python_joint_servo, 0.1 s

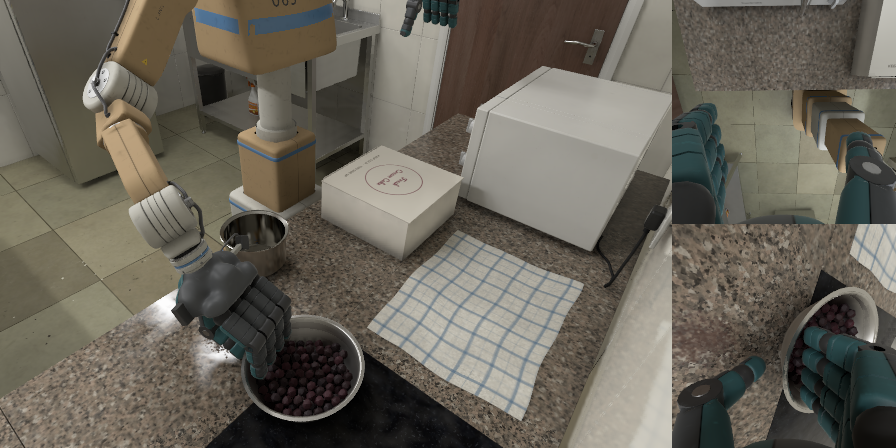R joints 12 48 61 -114 58 138, 549 -580 52, 47 14 -87, 83 27 49, 47, tips 0 -38 180, 43 35 183, 14 35 183, -14 35 183, -43 35 183. L joints 14 99 142 -74 91 -34, 282 336 385, 0 0 -100, 0 -100 0, 156, tips 0 97 180, 43 -93 183, 14 -93 183, -14 -93 183, -43 -93 183. Torso joints 693. Camera 936 -856 671, -49 62 -61, 77 64 3
right.servo_j([0.215, 0.831, 1.073, -1.988, 1.019, 2.411])
right.gripper.move(0.047)
right.move_thumb(0.000, -0.038, 0.180)
right.move_index(0.043, 0.035, 0.183)
right.move_middle(0.014, 0.035, 0.183)
right.move_ring(-0.014, 0.035, 0.183)
right.move_little(-0.043, 0.035, 0.183)
left.servo_j([0.239, 1.722, 2.487, -1.296, 1.585, -0.599])
left.gripper.move(0.156)
left.move_thumb(0.000, 0.097, 0.180)
left.move_index(0.043, -0.093, 0.183)
left.move_middle(0.014, -0.093, 0.183)
left.move_ring(-0.014, -0.093, 0.183)
left.move_little(-0.043, -0.093, 0.183)
torso.move(0.693)

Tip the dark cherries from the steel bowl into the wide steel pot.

right.servo_j([0.214, 0.831, 1.074, -1.989, 1.018, 2.413])
right.gripper.move(0.048)
left.servo_j([0.240, 1.720, 2.487, -1.296, 1.588, -0.598])
